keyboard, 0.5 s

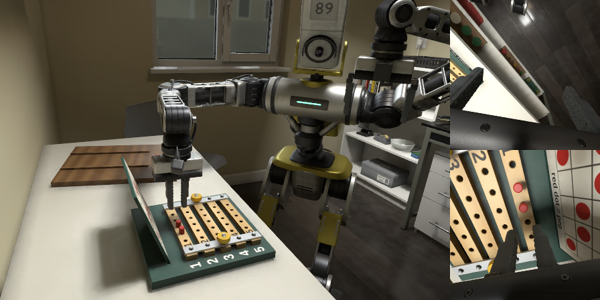R -101 401 694, -1 100 0, -93 -1 -37, 22. L 348 165 720, 0 100 0, 89 0 -45, 110. Base. Camera 486, 1 35 94, 100 -4 0

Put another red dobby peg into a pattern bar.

R> a25 f4 w111 e4
